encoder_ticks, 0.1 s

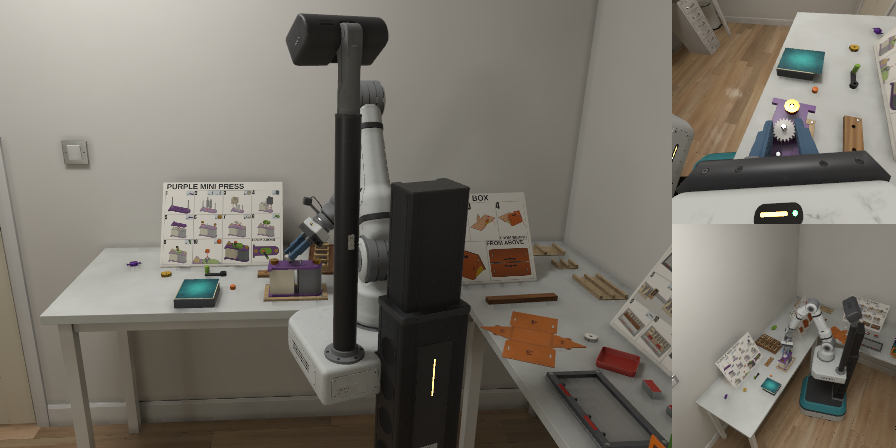R joints 8 21 135 65 57 28, 420 119 130, 0 77 -64, 100 1 1, 30. Torso joints 443. Base. Camera -1053 566 711, 88 -36 -30, -37 -93 1
2141,2282,3585,2782,2700,2369,30,443,0,0,2048

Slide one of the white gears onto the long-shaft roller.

2141,2291,3586,2788,2696,2359,0,443,0,0,2048
